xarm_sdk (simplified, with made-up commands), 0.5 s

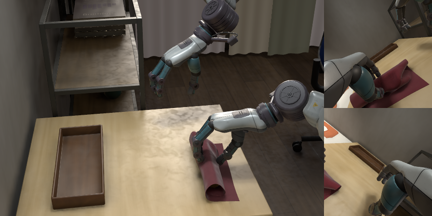R 662 84 117, 13 6 -99, 92 37 14, 79, tips 22 8 153, 30 108 154, 6 108 155. L 559 312 48, 36 5 -93, -93 -10 -37, 36, tips 21 -31 153, 30 -88 155, 6 -88 155. Camera 615 1311 757, 6 -87 -49, -100 -6 -2
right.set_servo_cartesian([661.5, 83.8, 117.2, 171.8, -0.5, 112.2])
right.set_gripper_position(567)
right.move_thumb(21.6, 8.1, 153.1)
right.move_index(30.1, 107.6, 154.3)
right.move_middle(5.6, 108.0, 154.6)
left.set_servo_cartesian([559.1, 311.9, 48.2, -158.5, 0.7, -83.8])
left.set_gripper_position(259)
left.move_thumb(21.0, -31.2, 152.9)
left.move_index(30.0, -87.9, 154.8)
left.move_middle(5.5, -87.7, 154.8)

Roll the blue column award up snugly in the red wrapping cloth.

right.set_servo_cartesian([662.1, 83.8, 117.2, 171.8, -0.4, 112.2])
right.move_thumb(21.7, 7.8, 153.0)
right.move_index(30.1, 107.9, 154.3)
right.move_middle(5.7, 108.2, 154.7)
left.set_servo_cartesian([538.7, 307.9, 40.1, -137.0, 0.6, -83.8])
left.set_gripper_position(120)
left.move_thumb(22.0, -35.3, 151.7)
left.move_index(29.9, -83.4, 154.3)
left.move_middle(5.8, -82.7, 153.8)
